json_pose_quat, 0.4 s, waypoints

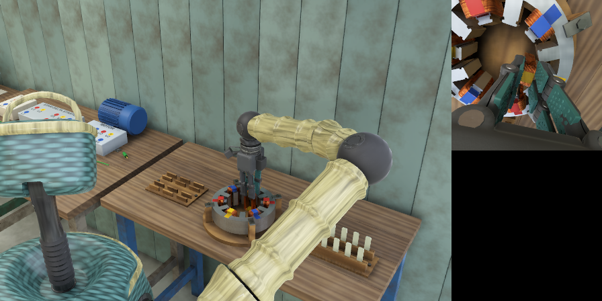R 781 -218 99, 0 -1 -100, 93 -37 0, 18. Camera -533 -434 1007, 85 19 -50, 21 -98 -1
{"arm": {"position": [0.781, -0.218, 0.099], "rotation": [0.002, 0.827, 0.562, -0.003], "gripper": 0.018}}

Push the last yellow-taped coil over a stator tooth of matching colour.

{"arm": {"position": [0.788, -0.219, 0.098], "gripper": 0.000}}
